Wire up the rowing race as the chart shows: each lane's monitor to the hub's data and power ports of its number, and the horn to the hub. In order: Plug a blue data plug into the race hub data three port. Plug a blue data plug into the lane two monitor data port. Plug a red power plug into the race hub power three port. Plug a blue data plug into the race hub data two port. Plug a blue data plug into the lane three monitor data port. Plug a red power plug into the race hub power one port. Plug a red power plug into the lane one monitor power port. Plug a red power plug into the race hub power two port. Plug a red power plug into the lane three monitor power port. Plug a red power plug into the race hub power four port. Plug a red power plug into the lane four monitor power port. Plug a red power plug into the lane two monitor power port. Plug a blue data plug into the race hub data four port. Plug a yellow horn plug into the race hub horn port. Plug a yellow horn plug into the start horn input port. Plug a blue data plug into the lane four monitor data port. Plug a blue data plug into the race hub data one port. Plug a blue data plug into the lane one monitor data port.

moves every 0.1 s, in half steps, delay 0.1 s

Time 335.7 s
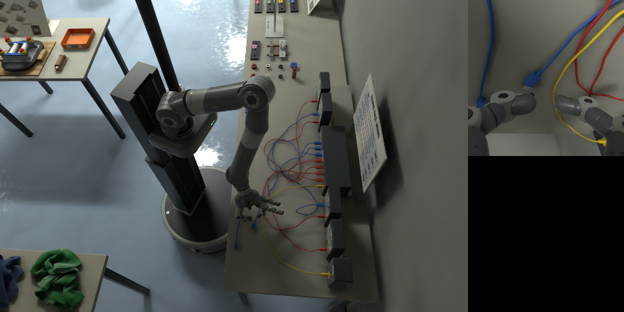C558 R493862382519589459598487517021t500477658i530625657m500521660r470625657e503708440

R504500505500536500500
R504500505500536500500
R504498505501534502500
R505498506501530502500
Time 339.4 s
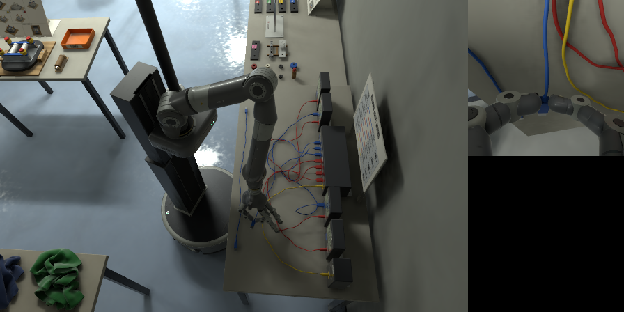C558 R492862380496589455593487466007t500482658i530612667m500513661r470614666e506711449

Rt500508495i500492505m500487492r500495503
R501500497t500509495i500492504m500486492
Ri500494503m500485491r500498501
Rt500510494i500495502r500496502
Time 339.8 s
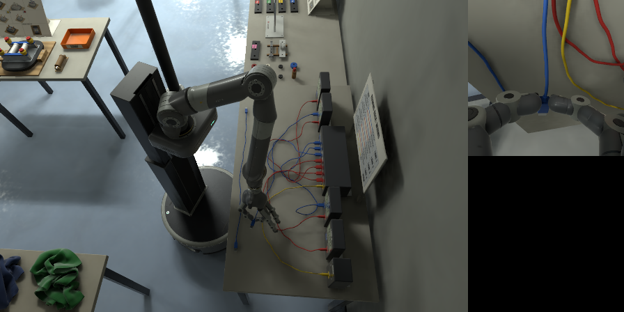C558 R492861380495589455593488466007t500482659i530601673m500513661r470608670e505709450

Ri500509495m500484491r500507495
Ri500516490r500515489
Ri500516490
Ri500515489r500513489
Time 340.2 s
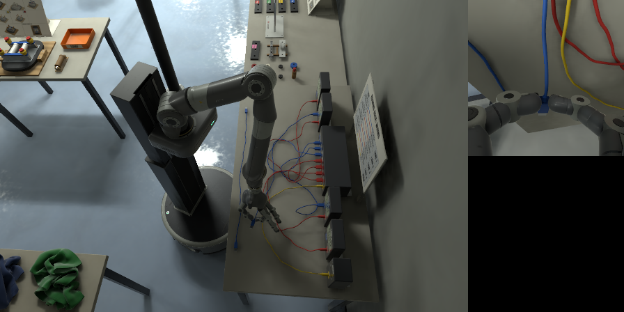C558 R492861380495589455593488466007t500482659i530613666m500513661r470620661e505709450

Ri500511491
Ri500509493
Ri500506495
hold
